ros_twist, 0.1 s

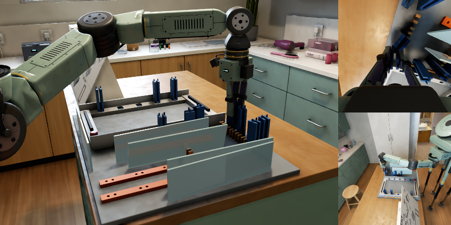R 825 -119 83, 0 0 -100, -100 -1 0, 18. Base. Camera 149 -623 405, 60 71 -37, 75 -66 -3

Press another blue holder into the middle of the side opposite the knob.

twist: {linear: {x: -0.005, y: 0.030, z: 0.135}, angular: {x: 0.00, y: 0.00, z: 0.00}}
gripper: {position: 0.000}
cmd_vel: {linear: {x: 0.000, y: 0.000}, angular: {z: 0.00}}
